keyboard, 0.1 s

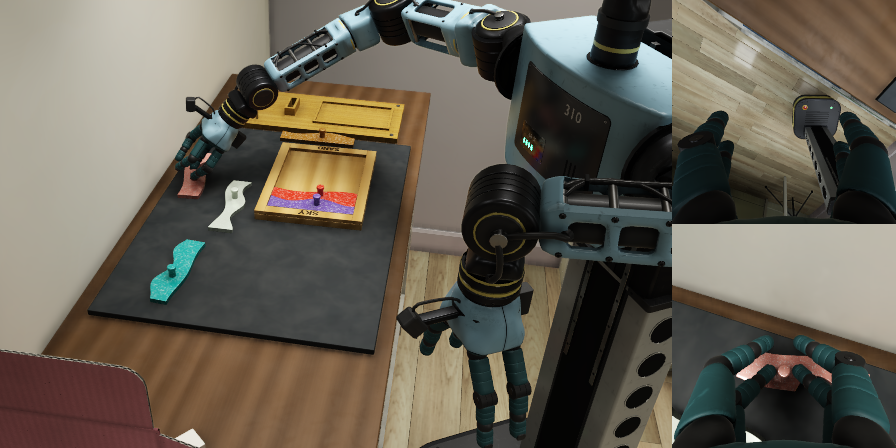R -283 802 1310, -66 74 -12, -17 0 98, 19, tips 19 -18 131, 19 18 131, -19 17 131, -19 -17 131. L 157 594 541, 0 100 0, -34 0 94, 112, tips 19 66 131, 19 -66 131, -19 -66 131, -19 66 131. Base. Camera 858, 1 58 81, 100 -2 0

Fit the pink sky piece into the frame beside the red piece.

R> x8 thumb 0 1 0 index 0 -2 0 middle 0 -2 0 ring 0 2 0
